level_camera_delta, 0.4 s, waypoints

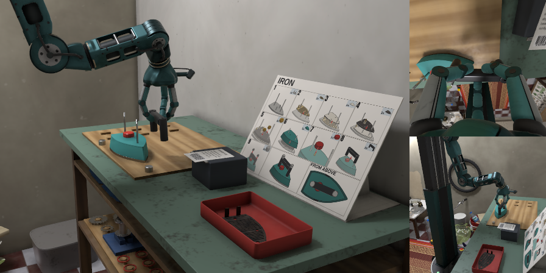R -124 289 1277, -1 100 0, -14 -1 -99, 25, tips 0 -18 150, 15 9 149, -23 13 152. Base. Camera 440, 0 26 96, 100 -1 0

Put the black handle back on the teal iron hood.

R448441552499490503485t500506497i490493494m519489491 B500500500
